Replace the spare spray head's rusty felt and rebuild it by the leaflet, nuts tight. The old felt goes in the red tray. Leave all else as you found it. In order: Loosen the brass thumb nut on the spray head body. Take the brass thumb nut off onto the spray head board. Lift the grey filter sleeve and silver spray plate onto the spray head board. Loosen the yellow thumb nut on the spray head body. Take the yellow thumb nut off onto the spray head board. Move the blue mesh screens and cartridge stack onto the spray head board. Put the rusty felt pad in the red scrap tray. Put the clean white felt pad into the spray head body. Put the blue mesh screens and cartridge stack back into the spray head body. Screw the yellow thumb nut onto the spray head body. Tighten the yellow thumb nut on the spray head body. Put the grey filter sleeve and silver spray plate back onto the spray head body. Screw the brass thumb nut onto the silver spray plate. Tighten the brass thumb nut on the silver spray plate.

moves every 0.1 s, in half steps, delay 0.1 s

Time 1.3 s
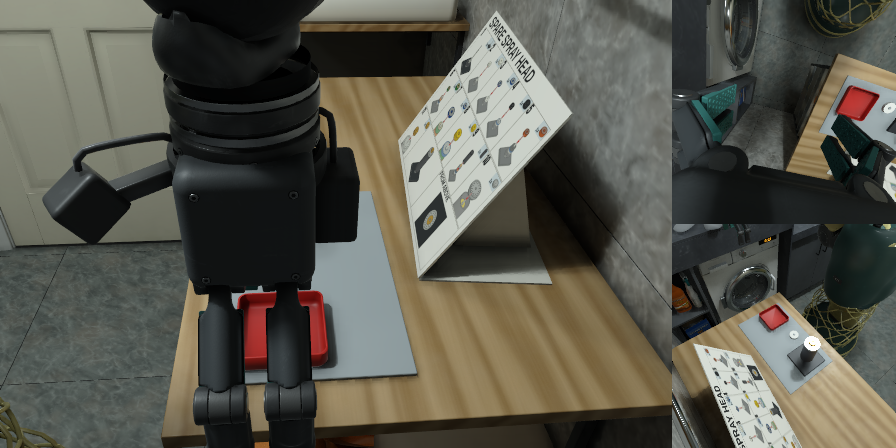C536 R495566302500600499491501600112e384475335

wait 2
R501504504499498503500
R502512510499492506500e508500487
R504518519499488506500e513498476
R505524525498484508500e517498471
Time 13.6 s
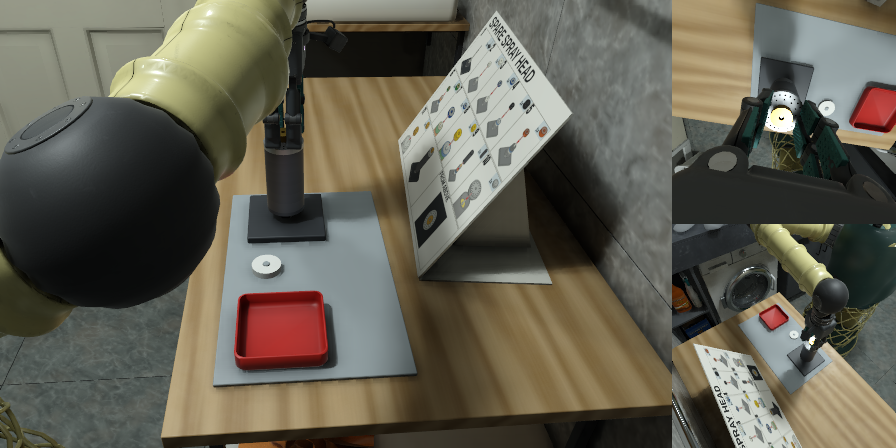C536 R487594433499600500489500401038e474545313

R498498501500604500500e481462501
R500498500500606500500e481464501
R498500501500606500500
R499498503500608500500e476458504
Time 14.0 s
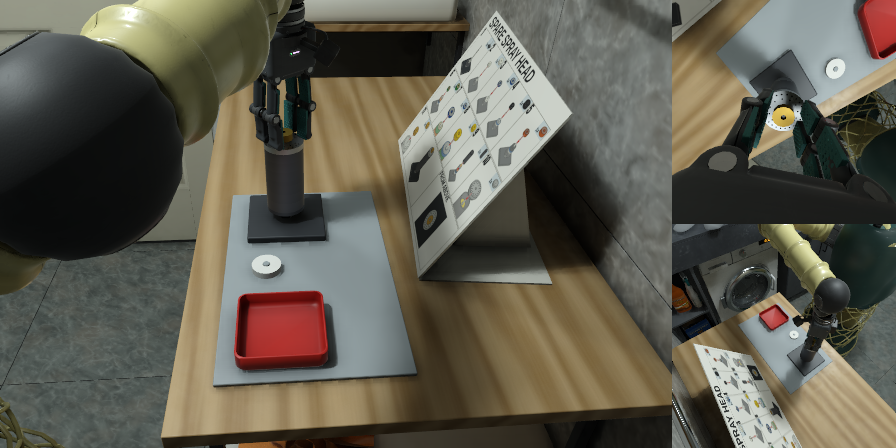C536 R487595433500600500421500438038e470537313

R498498501500610500500
R500500500501608502500e473458507
R500498500501610502500
R498498501501610502500e468454513
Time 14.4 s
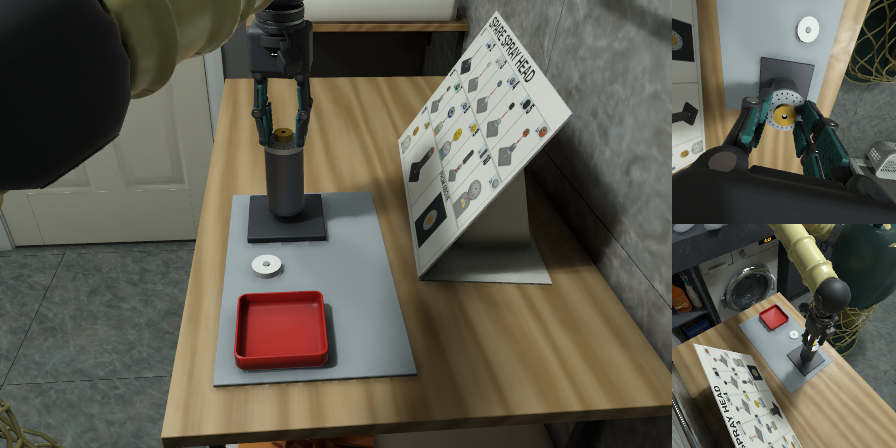C536 R487595433500600500401500516038e464527315

R497498502498608501500e467456516
R498500501498610501500
R501498502500610500500e459452519
R498498501500614500500
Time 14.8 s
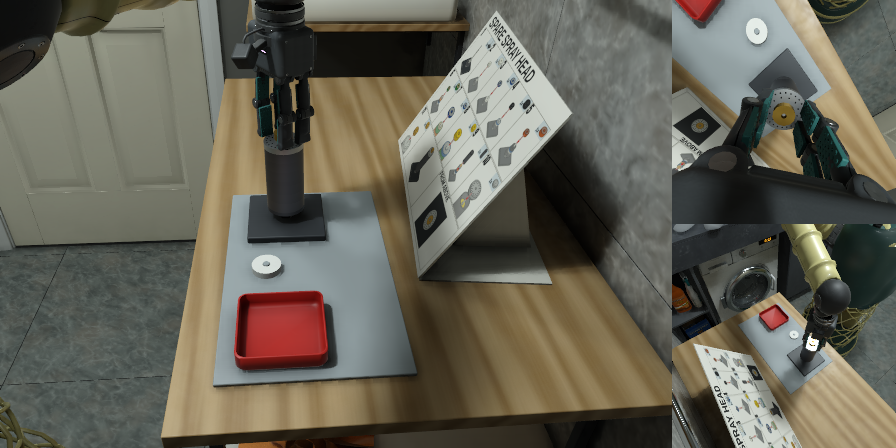C536 R487594433500600500446500584038e456517318

R498500501501614502500e454452525
R498498501500614500500e451454527
R498500501500614500500
R498500501500614500500e441456538
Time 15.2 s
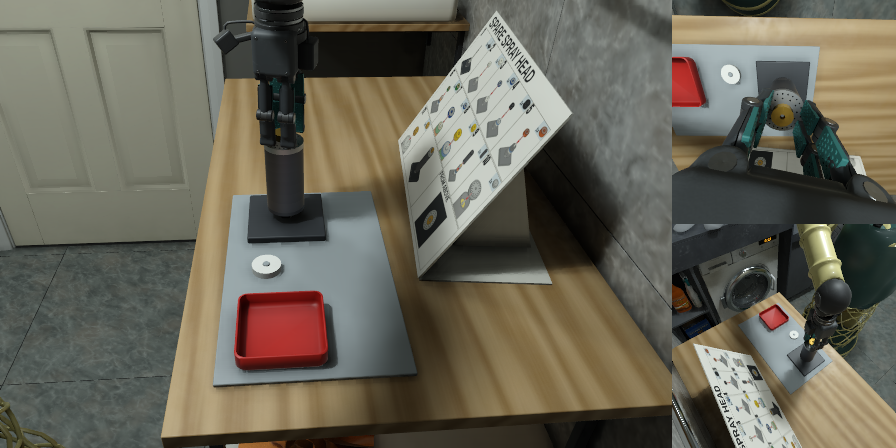C536 R487594433500600500529500596038e446506324

R497498502500602500500
R500498500500582500500e457472530
R500498500500556500500
R500500500500534500500
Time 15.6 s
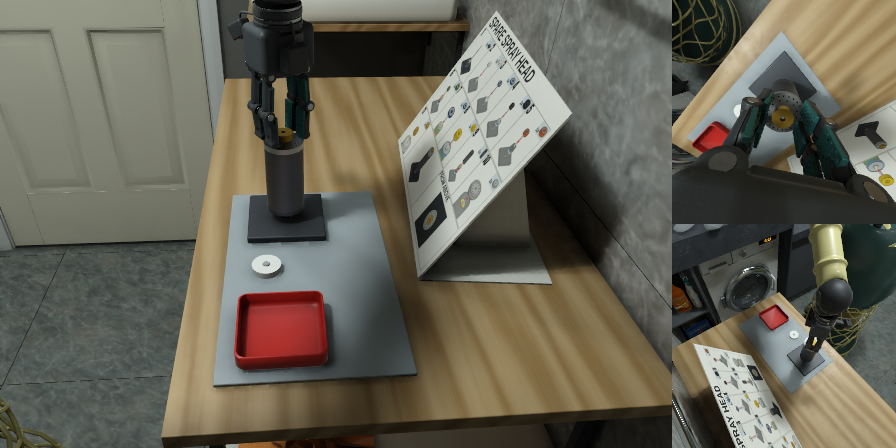C536 R487594433500600500584500555038e434498331

R498500501500518500500
R500500500
hold
hold
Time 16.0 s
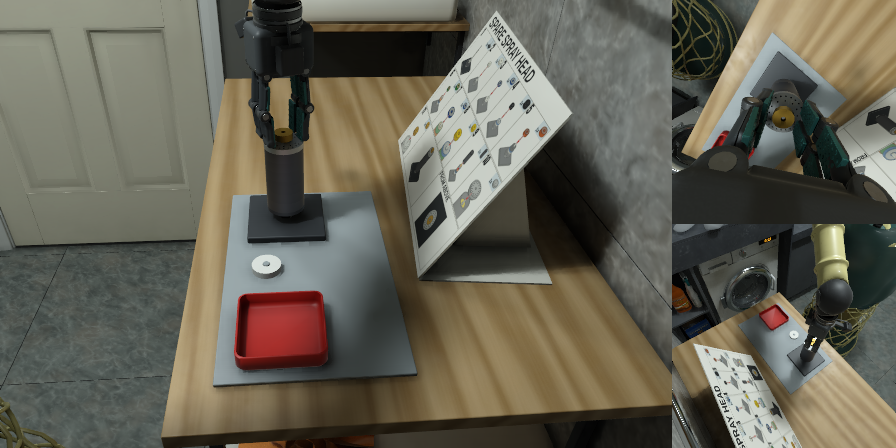C536 R487594433500600500590500544038e431497334

R500500500500500500477
hold
hold
hold
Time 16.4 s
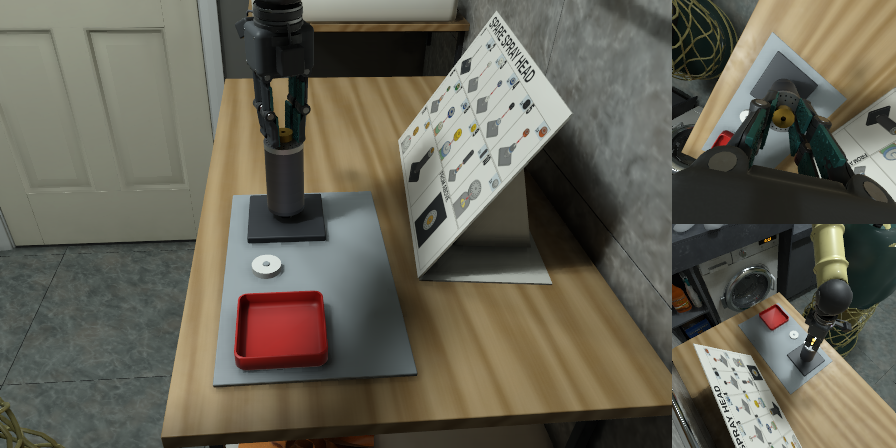C536 R487594433500600500590500544025e431497334

hold
R500500500500472500500
R502500496500428500500e544524465
R502500496500400500500
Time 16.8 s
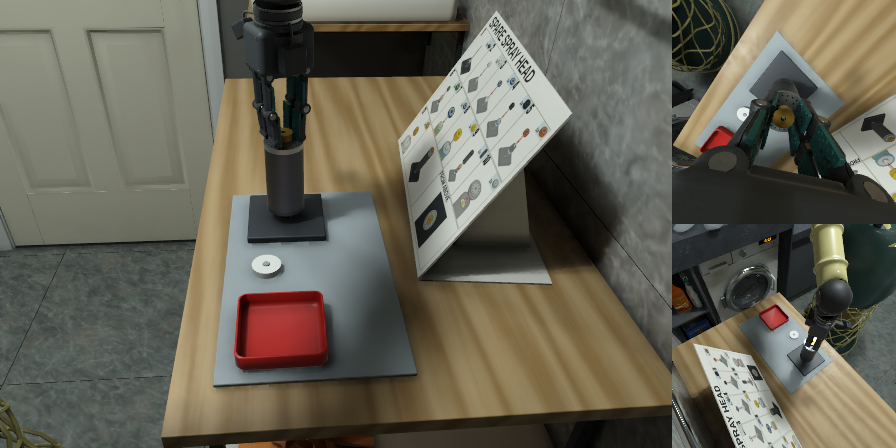C536 R487594433500600499582500558025e432497333

R503498498500390500500e561544455
R502498499500392500500
R502498499502392499500e555548464
R502498499502390499500
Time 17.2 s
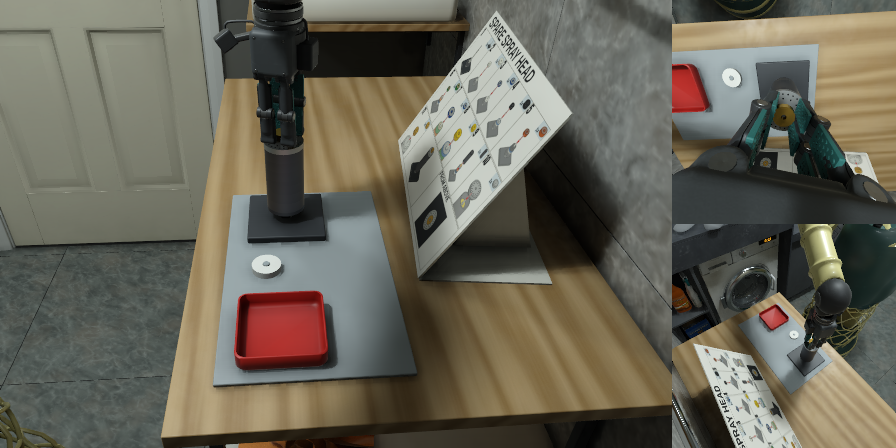C536 R487594433500600499515501599024e445506324

R503498501500390500500e551550472
R503498501500390500500
R503498501503390501500e545550476
R501498502502390499500e542552480
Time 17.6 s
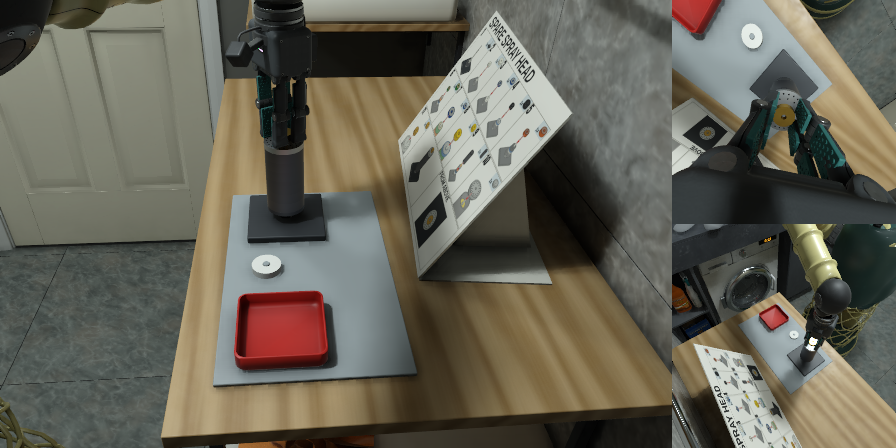C536 R487594433500600499437501577024e455516319

R503498501502392499500
R501498502502390499500e535550488
R501498502502390499500
R501498502500390500500e530548491
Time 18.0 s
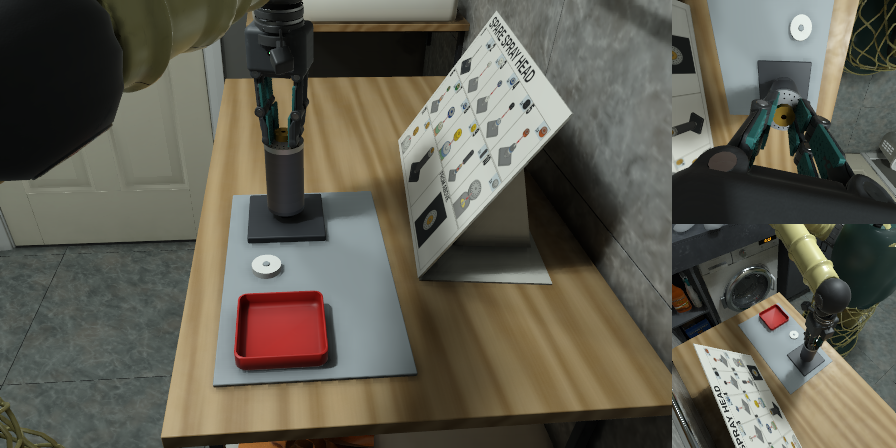C536 R487594433500600500400500507024e463526315

R500498500500390500500
R500498500502392499500e527546493
R500498500502392499500
R500498500500392500500e522544497
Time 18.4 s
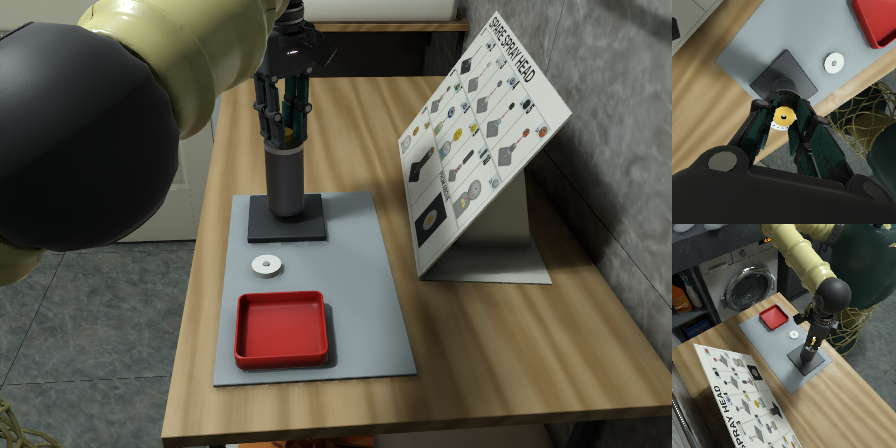C536 R487594433500600500427500431024e469536314

R500498500500394500500
R500498500501396502500e519540499
R500498500500396500500
R500498500502396499500e516536501
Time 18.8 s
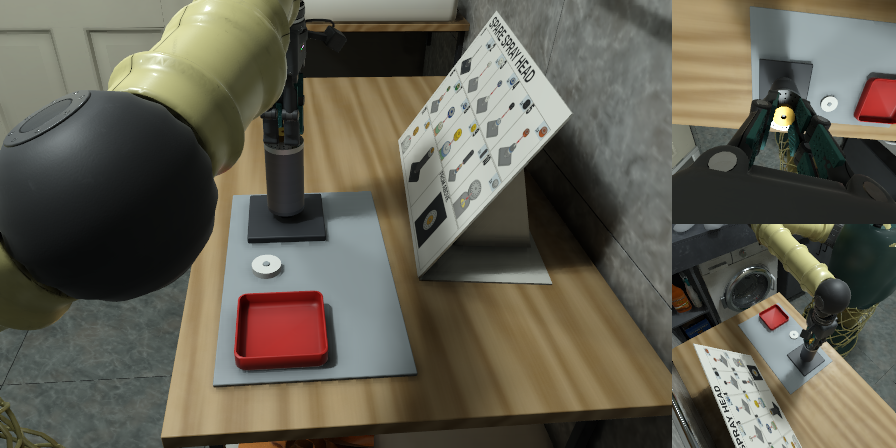C536 R487594433500600500499500400024e473545314

R500498500502396499500e516540501
R499498498500406500500
R499500498500430500500e508522502
R499500498500454500500
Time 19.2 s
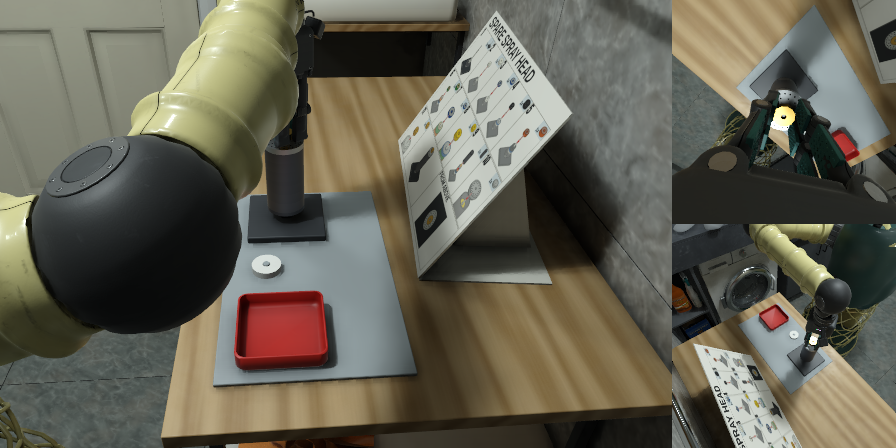C536 R487594433500600500566500424024e476552314

R499500498500478500500
hold
hold
R499500498500502500514
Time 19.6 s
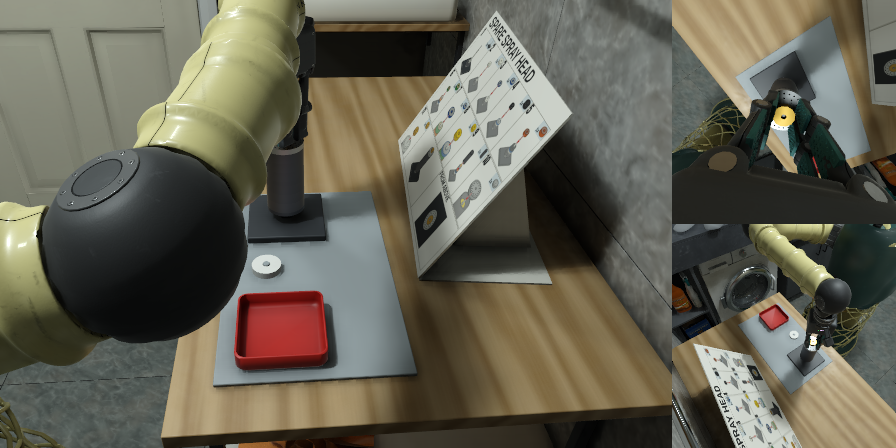C536 R487594433500600500576500435024e477554314

hold
R500500500
hold
R500500500500502500500
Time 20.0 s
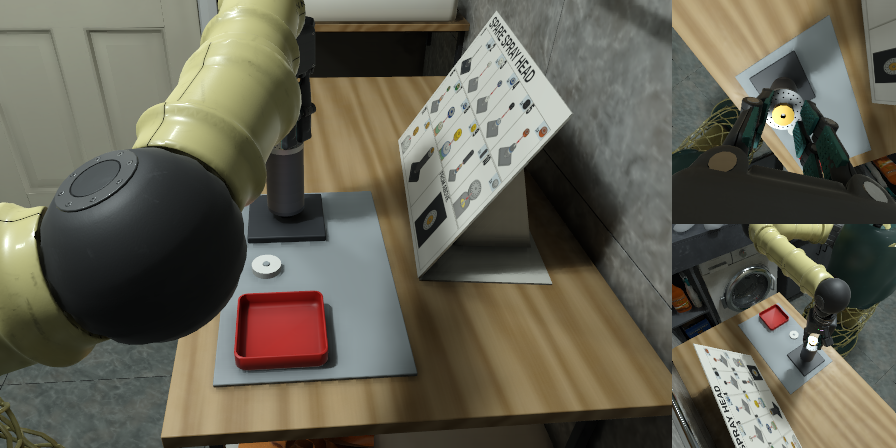C536 R487594433500600500576500435038e477554314

R500500500500534500500e497492499
R500498500501578502500
R498498501501600502500e489470498
R498498501500604500500e488470496
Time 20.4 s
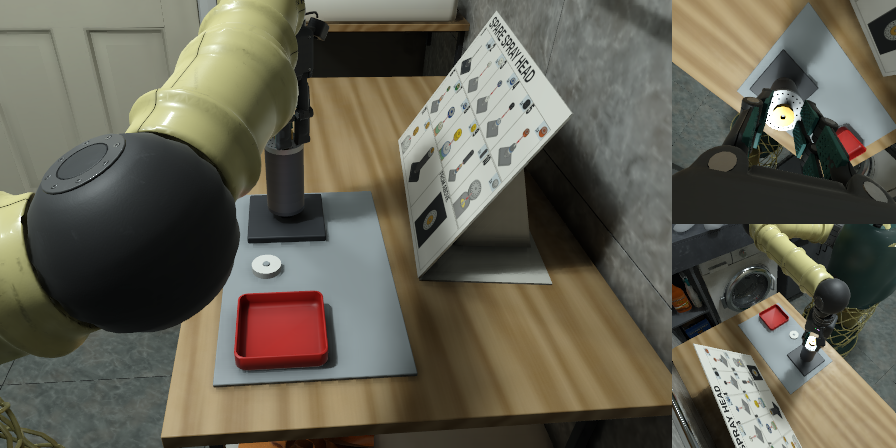C536 R487594433500600500546500411038e476551314

R500500500498604501500e487468499
R500500500498604501500e484466499
R498498501500604500500
R500498500500604500500e482462498
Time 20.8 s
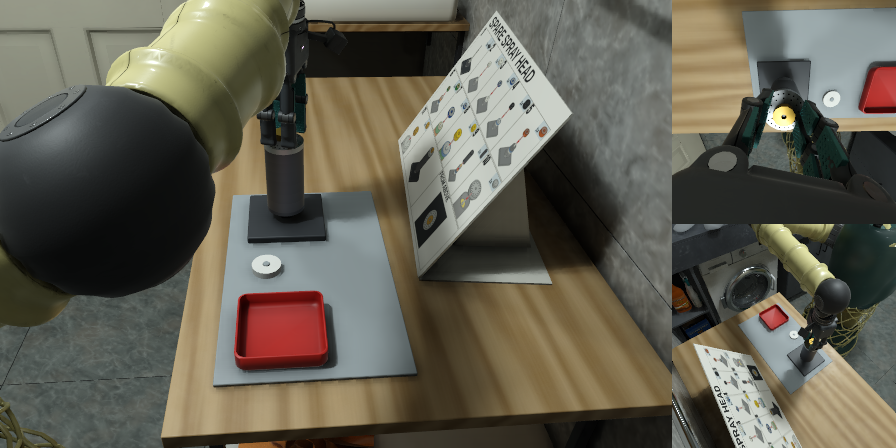C536 R487594433500600499469499405038e473544314

R499498498500604500500
R500500500501606502500e480462499
R498498501500608500500e478462503
R498498501500610500500
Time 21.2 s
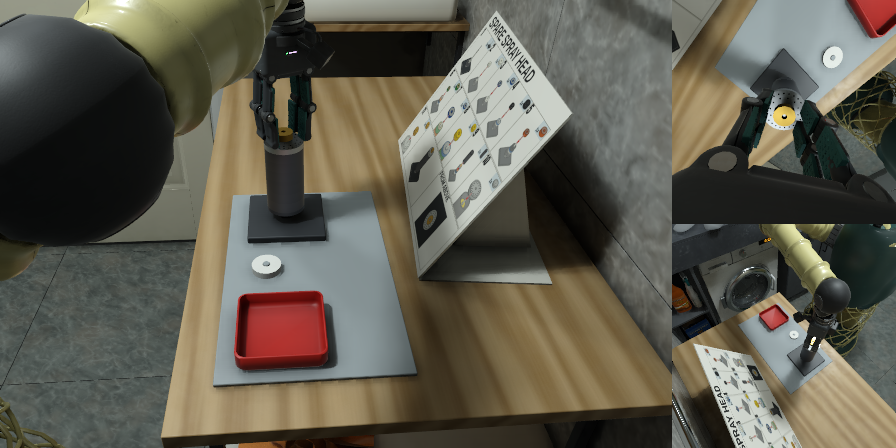C536 R487594433500600500410500456038e469535314

R498498501500610500500e473456507
R500498500500608500500
R502502499501610502500e470456509
R498500501501610502500
